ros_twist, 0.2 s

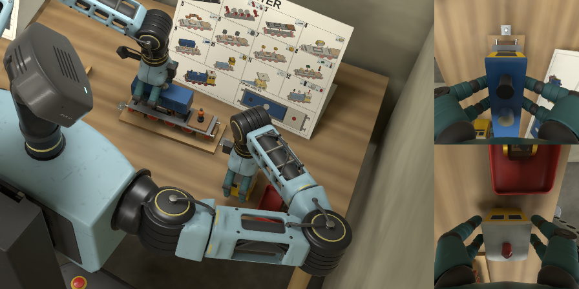R 381 -238 39, 0 0 -100, -99 -16 0, 78, tips 18 -47 131, 19 47 131, -19 47 131, -19 -47 131. L 436 34 103, 0 0 -100, 99 16 0, 35, tips 19 25 111, 19 -26 113, -19 -26 113, -19 25 112. Base. Camera -388 -540 1459, 48 24 -84, 52 -85 6

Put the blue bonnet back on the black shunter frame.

right_twist: {linear: {x: 0.000, y: 0.000, z: 0.000}, angular: {x: 0.00, y: 0.00, z: 0.00}}
right_gripper: {position: 0.079}
right_thumb: {thumb_x: 0.000, thumb_y: 0.000, thumb_z: 0.000}
right_index: {index_x: 0.000, index_y: 0.000, index_z: 0.000}
right_middle: {middle_x: 0.000, middle_y: 0.000, middle_z: 0.000}
right_ring: {ring_x: 0.000, ring_y: 0.000, ring_z: 0.000}
left_twist: {linear: {x: 0.002, y: 0.003, z: -0.063}, angular: {x: 0.00, y: 0.00, z: 0.00}}
left_gripper: {position: 0.020}
left_thumb: {thumb_x: 0.000, thumb_y: 0.000, thumb_z: 0.000}
left_index: {index_x: 0.000, index_y: 0.000, index_z: 0.000}
left_middle: {middle_x: 0.000, middle_y: 0.000, middle_z: 0.000}
left_ring: {ring_x: 0.000, ring_y: 0.000, ring_z: 0.000}
cmd_vel: {linear: {x: 0.000, y: 0.000}, angular: {z: 0.00}}
